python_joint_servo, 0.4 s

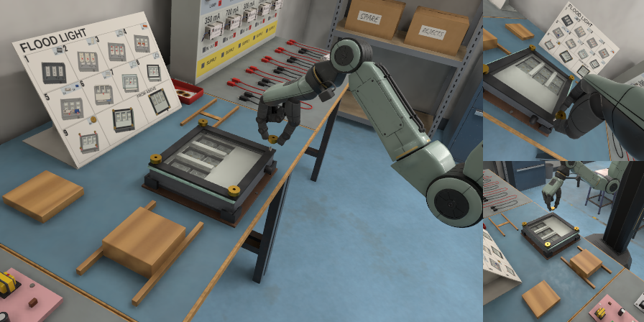R joints 13 6 117 14 -89 -19, 576 -45 105, 0 0 -100, 98 18 0, 11, tips 20 34 149, 21 75 151, 9 53 77, -13 51 68. Torso joints 631. Base. Camera 215 692 576, 42 -71 -57, -80 -58 13
arm.servo_j([0.226, 0.107, 2.045, 0.241, -1.546, -0.332])
arm.gripper.move(0.011)
arm.move_thumb(0.020, 0.034, 0.149)
arm.move_index(0.021, 0.075, 0.151)
arm.move_middle(0.009, 0.053, 0.077)
arm.move_ring(-0.013, 0.051, 0.068)
torso.move(0.631)
base.move(0.000, 0.000, 0.000)

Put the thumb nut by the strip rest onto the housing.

arm.servo_j([0.224, 0.096, 2.020, 0.241, -1.509, -0.339])
arm.gripper.move(0.000)
arm.move_thumb(0.021, 0.040, 0.147)
arm.move_index(0.022, 0.068, 0.149)
arm.move_middle(0.008, 0.054, 0.076)
arm.move_ring(-0.013, 0.052, 0.068)
